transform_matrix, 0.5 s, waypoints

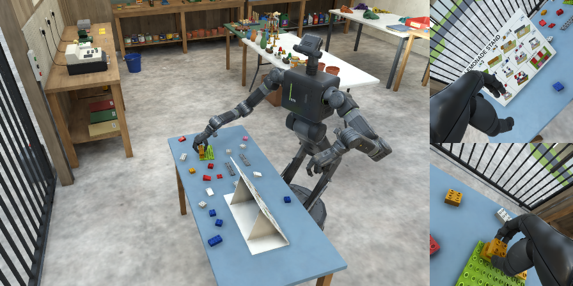R 539 -364 58, 0 0 -100, 86 -51 0, 25, tips 15 25 124, 25 65 125, 6 66 124, -10 42 56, -22 42 51. L 423 423 312, 0 0 -100, -82 57 0, 47, tips 15 -15 124, 24 -78 125, 7 -77 125, -10 -40 66, -21 -39 59. Base. Camera 1476 1058 1260, -49 -67 -56, -79 61 -3
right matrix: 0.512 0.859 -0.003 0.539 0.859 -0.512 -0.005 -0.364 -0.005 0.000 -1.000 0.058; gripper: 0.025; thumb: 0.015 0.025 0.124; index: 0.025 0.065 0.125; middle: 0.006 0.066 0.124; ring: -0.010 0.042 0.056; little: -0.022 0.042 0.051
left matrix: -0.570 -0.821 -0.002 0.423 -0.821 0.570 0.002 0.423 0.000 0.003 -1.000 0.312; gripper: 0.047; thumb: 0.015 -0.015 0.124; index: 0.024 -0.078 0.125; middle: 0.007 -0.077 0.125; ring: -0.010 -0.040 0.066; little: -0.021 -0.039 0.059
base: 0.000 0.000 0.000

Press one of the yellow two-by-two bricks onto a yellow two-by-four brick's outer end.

right matrix: 0.542 0.840 0.018 0.539 0.841 -0.542 0.007 -0.363 0.015 0.012 -1.000 0.048; gripper: 0.011; thumb: 0.019 0.058 0.112; index: 0.021 0.047 0.118; middle: 0.005 0.051 0.118; ring: -0.011 0.042 0.056; little: -0.021 0.041 0.051
left matrix: -0.566 -0.824 0.000 0.423 -0.824 0.566 0.002 0.423 -0.001 0.001 -1.000 0.313; index: 0.024 -0.077 0.125; middle: 0.006 -0.077 0.125
base: 0.000 0.000 0.001
